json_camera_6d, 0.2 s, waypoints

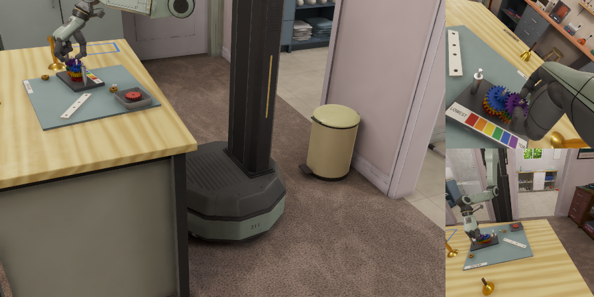R -576 -334 1657, 2 88 48, -79 31 -53, 11, tips 22 34 129, 23 76 131, 8 54 76, -13 51 67. Base. Camera 1418, 2 -85 -52
{"arm": {"position": [-0.576, -0.334, 1.657], "rotation": [0.611, 0.366, -0.702, -0.791, 0.306, -0.529], "gripper": 0.011, "thumb": [0.022, 0.034, 0.129], "index": [0.023, 0.076, 0.131], "middle": [0.008, 0.054, 0.076], "ring": [-0.013, 0.051, 0.067]}, "base": [0.000, 0.000, 0.000]}

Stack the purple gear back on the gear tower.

{"arm": {"position": [-0.576, -0.345, 1.651], "rotation": [0.613, 0.367, -0.700, -0.790, 0.308, -0.531], "gripper": 0.015, "thumb": [0.022, 0.032, 0.129], "index": [0.023, 0.079, 0.131], "middle": [0.008, 0.054, 0.076], "ring": [-0.013, 0.051, 0.067]}, "base": [0.000, 0.000, 0.000]}
